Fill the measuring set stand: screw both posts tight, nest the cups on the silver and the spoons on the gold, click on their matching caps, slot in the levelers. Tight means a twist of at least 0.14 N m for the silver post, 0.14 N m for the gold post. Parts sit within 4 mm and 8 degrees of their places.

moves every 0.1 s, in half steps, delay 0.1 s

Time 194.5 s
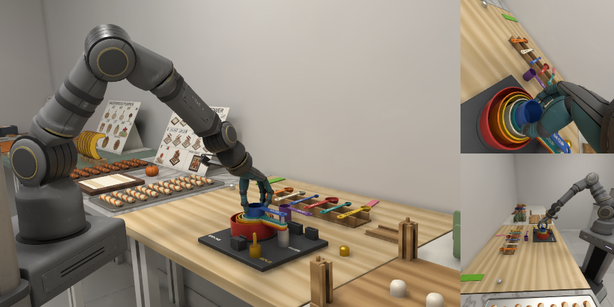C511 R508589532501600498577500564042t513511605i518565605m503565605e443493476

hold
hold
R500498503500500503500
R500496503502500504500
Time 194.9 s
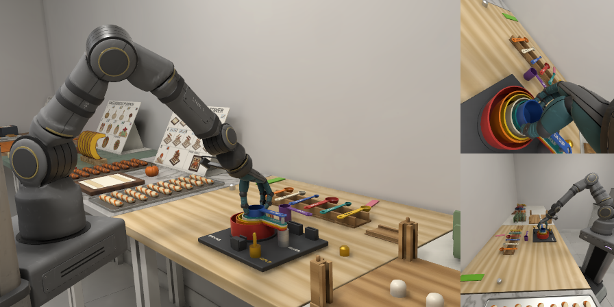C511 R508590532500600498577501564042t513511605i518565605m503565605e443493476

R502498501
R500502500
R500504500
hold
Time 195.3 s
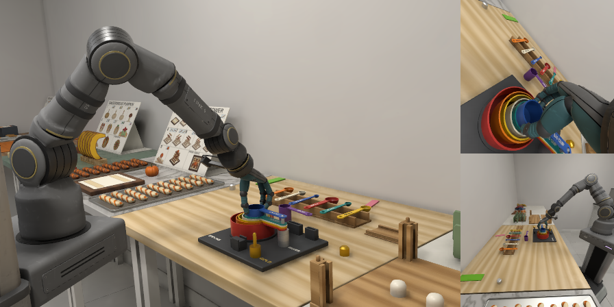C511 R508590533499600499577501564042t513511605i518565605m503565605e444494474

hold
hold
R500502500
Rt499510499i499494500m501497500
R499502502t500503500i500498500m500499500
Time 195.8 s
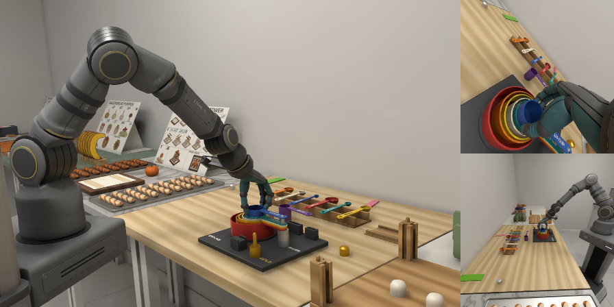C511 R508590532499600499577501564042t513511605i518565605m503565605e444494474

Rt500499500i500501500m500501500
Rt500499500
R502500501t500498500i500502500m500502500
Rt500498500i500502500m500502500
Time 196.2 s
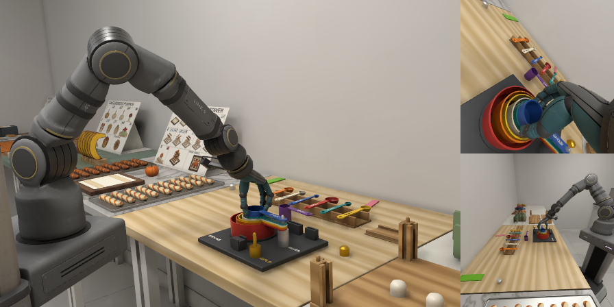C511 R508590533499600499577501564046t512509605i518567605m503566605e444494475

Rt500496500i500504500m500504500
Rt500498500m500504500
Ri500503500
Rt500501500m500502500
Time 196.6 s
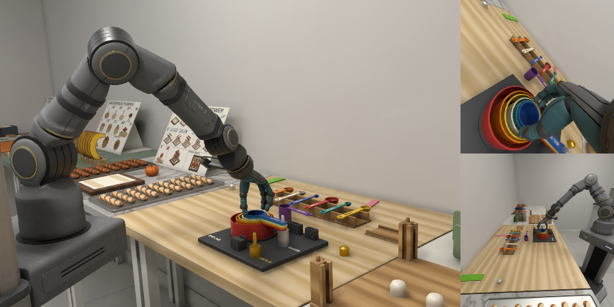C511 R509590533499600499577501564052t512506605i518571606m503571605e444494474

R499498502
R499492502
R500482500t500498500i500502500m500503500
R500472500
R502464501i500502500
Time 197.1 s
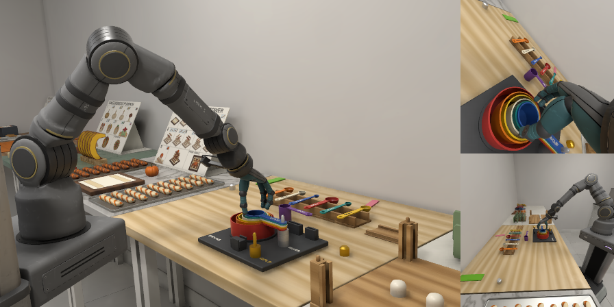C511 R508588532499600499577501564054t512506605i518572606m503573605e443493473

R502462501
R502464501
R500476500
R499488502
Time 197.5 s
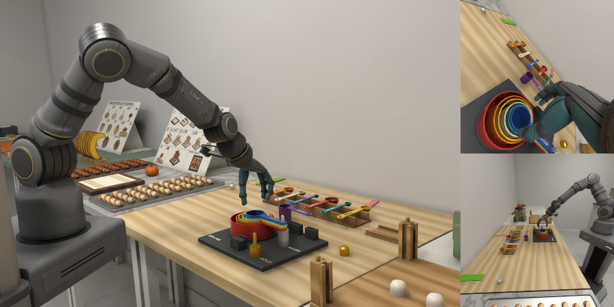C511 R509582533499600499577501564057t512505605i518574606m503574605e441492471

hold
hold
hold
R514504521t500504500i500496500m501496500
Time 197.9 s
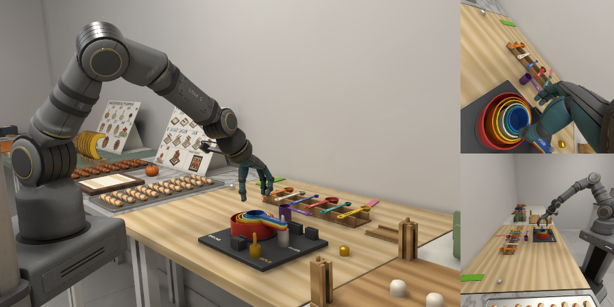C511 R508581533499600499577501564057t512505605i518574606m503574605e441492470

R529510545500502500500i500498500m501499500
R546518571500504497500t500501500m500498500e547530554
R556526588500508497500t500501500i500499500
R563532599501510498500t500505500i500496500m500497500
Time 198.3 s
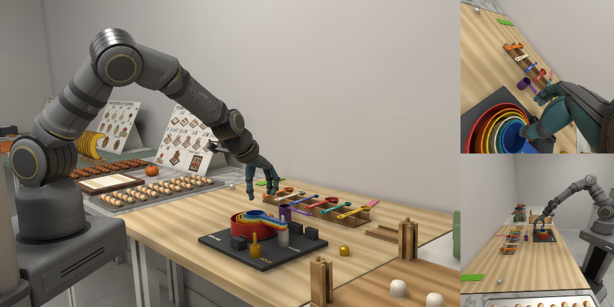C511 R515584543500600499578501562052t512507605i518571606m503572605e448497479

R565538603501510498500t500501500i500499500m500499500
R561538595501510498500t500506500i500496500m500497500
R552536583t500499500i500501500m500499500
R540530563500506497500m500500499
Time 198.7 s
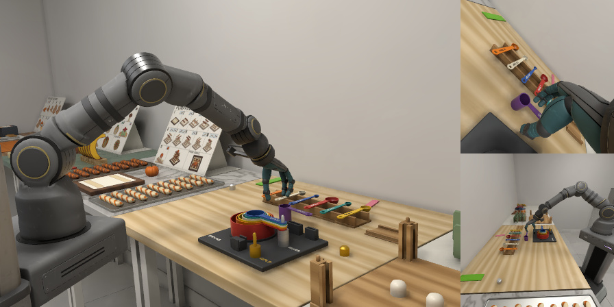C511 R526591561499600500582501558045t513512605i518568606m503569605e457509493

R529524545m500501500
R516512525
hold
R503500502501500498500
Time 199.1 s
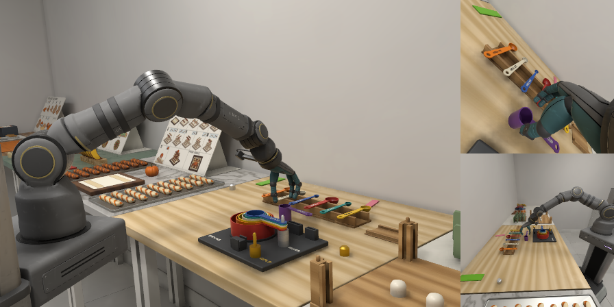C511 R530594567500600499582501557048t512509605i518570606m503570605e459515499

hold
hold
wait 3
R498498499
hold
